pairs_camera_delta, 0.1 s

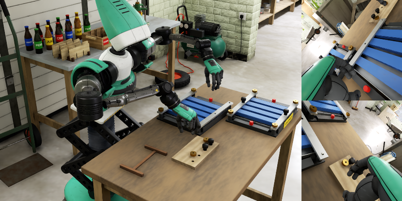R 157 128 1658, 2 89 45, 98 7 -18, 34, tips 15 23 125, 24 71 126, 6 71 125, -10 40 66, -21 40 59. L 312 -73 1984, 5 92 40, -44 -34 83, 34, tips 15 -22 124, 24 -71 125, 6 -71 125, -10 -40 66, -22 -39 60. Base. Camera 940, 0 -89 -45

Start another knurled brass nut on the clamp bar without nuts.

R: position x=+8 y=+24 z=-48 rotation rx=-0.2 ry=-7.0 rz=-2.8 thumb thumb_x=+0 thumb_y=+0 thumb_z=+0 index index_x=+0 index_y=+0 index_z=+0 middle middle_x=+0 middle_y=+0 middle_z=+0 ring ring_x=+0 ring_y=+0 ring_z=+0 little little_x=+0 little_y=+0 little_z=+0 | L: position x=+0 y=+0 z=+0 rotation rx=+0.1 ry=+0.0 rz=+0.0 grip=+1 thumb thumb_x=+0 thumb_y=+0 thumb_z=+0 index index_x=+0 index_y=+0 index_z=-1 middle middle_x=+0 middle_y=+0 middle_z=+0 ring ring_x=+0 ring_y=+0 ring_z=+0 little little_x=+0 little_y=+0 little_z=+0 | base forward=+0 left=+0 turn_left=+0.0
